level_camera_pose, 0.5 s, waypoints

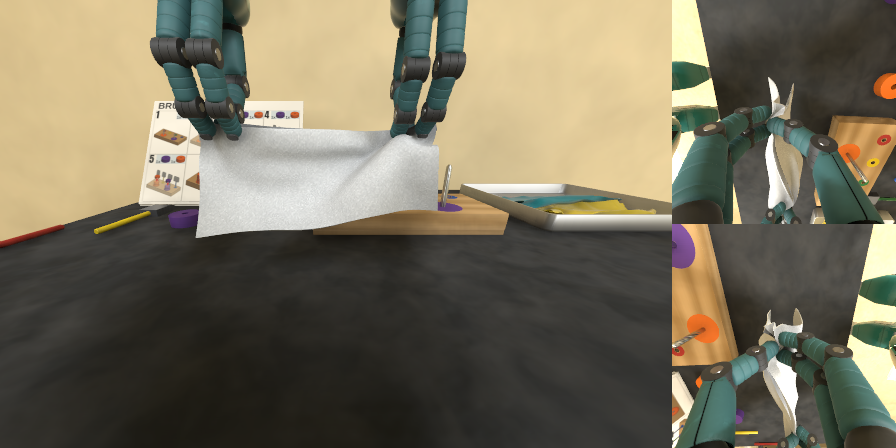R 73 -16 237, 0 100 -1, 1 -1 -100, 0, tips 0 -14 143, 12 2 142, -12 -2 145. L -103 -17 237, -1 100 -1, 1 1 100, 0, tips 0 -9 140, 12 -21 145, -12 -21 145. Base. Head 0 20. Camera 156, 0 34 94, 100 0 0
R518496309500600499501499400000t500500500i500500500m500500500 L474496309499600499501501600000t500500500i500500500m500500500 B500500500 E500500

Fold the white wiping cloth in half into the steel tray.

Rt500518491i500493496m500484491 Lt500488491i500514495m500513495 B508413502
